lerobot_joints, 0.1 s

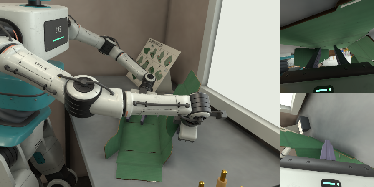R joints 71 18 -64 39 109 -79 12, 612 -61 92, -6 72 -69, -3 -69 -72, 0. L joints 55 52 -84 77 147 -63 73, 431 134 19, -13 -89 -43, 99 -14 0, 52. Torso joints 356. Base. Camera 515 -913 536, -6 93 -35, 99 10 8
{"right_j1.pos": 70.7, "right_j2.pos": 17.7, "right_j3.pos": -63.5, "right_j4.pos": 38.8, "right_j5.pos": 108.9, "right_j6.pos": -79.3, "right_j7.pos": 12.4, "right_grip.pos": 0, "left_j1.pos": 55.2, "left_j2.pos": 52.2, "left_j3.pos": -84.4, "left_j4.pos": 77.3, "left_j5.pos": 146.8, "left_j6.pos": -62.5, "left_j7.pos": 72.5, "left_grip.pos": 41, "t1.pos": 355.9, "forward.pos": 0.0, "left.pos": 0.0, "turn_left.pos": 0.0}

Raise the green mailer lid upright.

{"right_j1.pos": 73.4, "right_j2.pos": 17.0, "right_j3.pos": -66.7, "right_j4.pos": 43.0, "right_j5.pos": 107.1, "right_j6.pos": -86.0, "right_j7.pos": 24.5, "right_grip.pos": 0, "left_j1.pos": 55.0, "left_j2.pos": 52.1, "left_j3.pos": -85.6, "left_j4.pos": 77.3, "left_j5.pos": 144.7, "left_j6.pos": -60.9, "left_j7.pos": 72.8, "left_grip.pos": 41, "t1.pos": 354.7, "forward.pos": -0.1, "left.pos": 0.1, "turn_left.pos": 0.0}
